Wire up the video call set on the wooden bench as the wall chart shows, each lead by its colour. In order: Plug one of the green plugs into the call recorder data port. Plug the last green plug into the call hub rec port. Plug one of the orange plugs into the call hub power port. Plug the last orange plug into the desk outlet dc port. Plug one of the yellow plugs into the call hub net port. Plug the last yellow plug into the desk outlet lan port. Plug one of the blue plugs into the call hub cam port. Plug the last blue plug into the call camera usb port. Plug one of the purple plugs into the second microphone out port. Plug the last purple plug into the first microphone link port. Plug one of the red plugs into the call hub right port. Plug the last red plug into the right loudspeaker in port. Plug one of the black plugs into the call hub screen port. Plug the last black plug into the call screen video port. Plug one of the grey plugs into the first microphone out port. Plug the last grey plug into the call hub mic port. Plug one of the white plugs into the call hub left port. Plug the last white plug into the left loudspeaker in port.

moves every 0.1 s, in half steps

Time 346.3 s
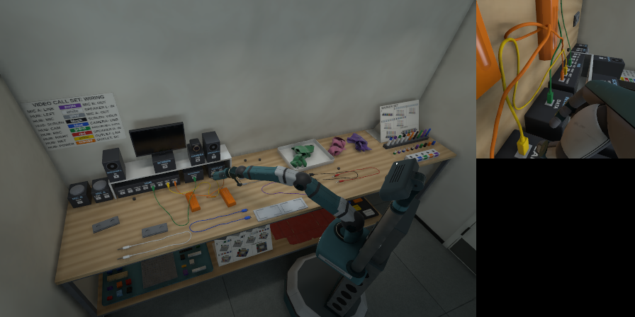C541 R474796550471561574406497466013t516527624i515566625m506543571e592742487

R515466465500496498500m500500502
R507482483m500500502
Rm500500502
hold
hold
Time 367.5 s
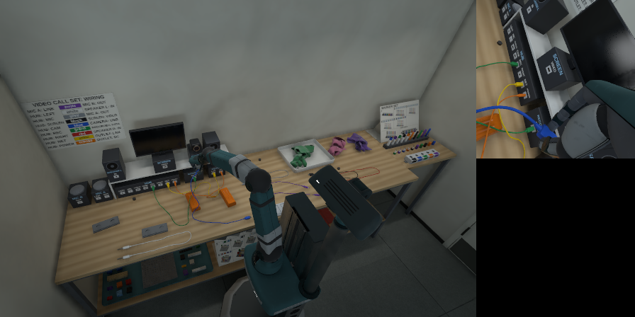C541 R450750511509597521419495558005t516532624i516559626m507545562e524675420

R442500428506478501500
R464500439504484499500
R482500462
R491500483500498500500
hold
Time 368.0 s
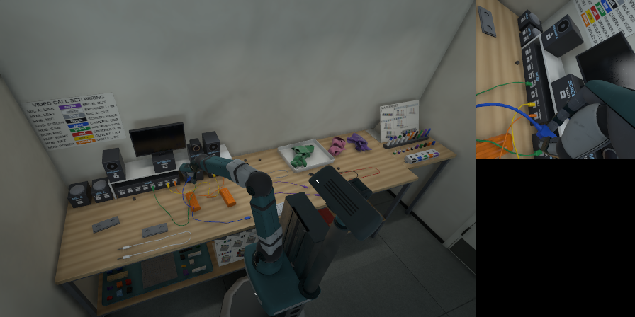C541 R442750499507597525412494547005t516532624i516559626m507545562e524673416

hold
R500500498500500500500
hold
R500500500
hold
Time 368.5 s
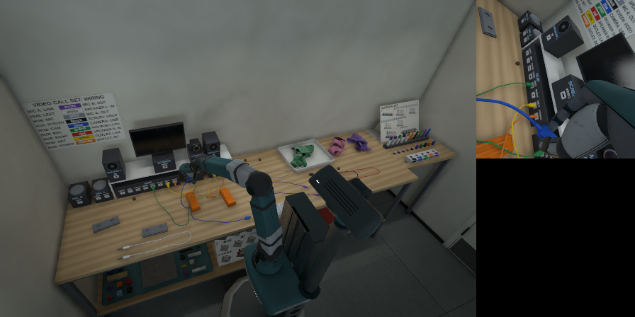C541 R442750499506597525412494547005t516532624i516559626m507545562e524673416

R498500500
R497500496 B500500498
R497500496 B500500496
R495500495500498500500 B500500493
R493500493 B500500490
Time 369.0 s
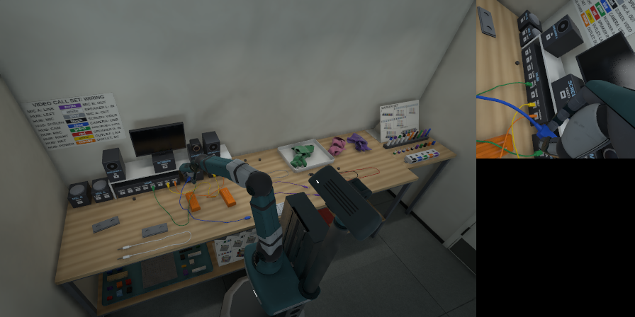C541 R442750500506597525412494548005t516532624i516559626m507545562e524673416

R493500491500498500500 B500500487
R490500487500496500500 B500500485
R485500482500496500500 B500500483
R481500479500494500500 B500500481
R480500475500494500500 B500500480
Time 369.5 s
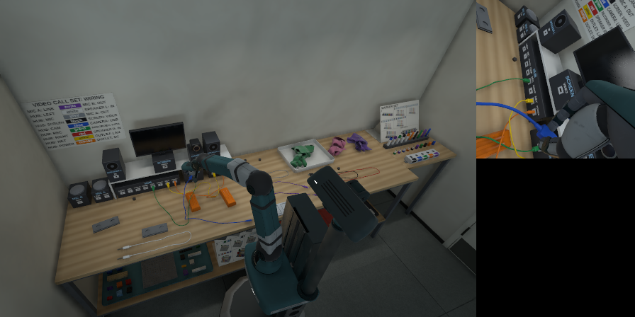C541 R444750502507597525413494550005t516532624i516559626m507545562e525673417

R478500473500494500500 B500500478
R473500470498492500500 B500500477
R471500468498492500500 B500500477
R471500466500492500500 B500500477
R470500464500490500500 B500500476
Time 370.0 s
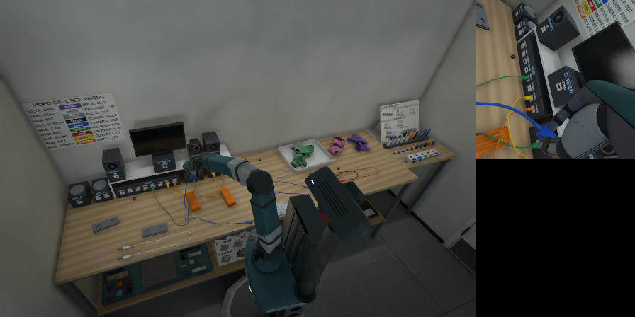C541 R446750504507597524414494551005t516532624i516559626m507545562e525673418

R468500464500490500500 B500500476
R466500465500490502500 B500500477
R468498462498492502500 B500500478
R468498464498492500500 B500500479
R469500466500490500500 B500500481
